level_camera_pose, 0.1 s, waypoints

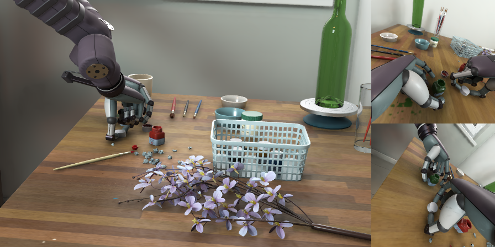R -138 477 1389, 3 100 6, 42 -7 90, 18, tips 14 18 121, 15 65 122, 7 37 66, -9 36 58, -23 35 52. L -124 459 1488, 10 63 -77, -99 0 -13, 38, tips 15 -4 139, 15 -78 141, 6 -36 77, -9 -32 69, -22 -32 61. Camera 473, 1 30 95, 100 -4 0
R466619597503600506542493590018t500500500i500500500m500500500r500500500l500500500 L469615622510563423401500487038t500500500i500500500m500500500r500500500l500500500

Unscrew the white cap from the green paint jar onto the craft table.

R466619597503600507542493591020t499498501m500499502l500500501 L469615622510563423401500487036t500499500m500501503r500500501l500500501
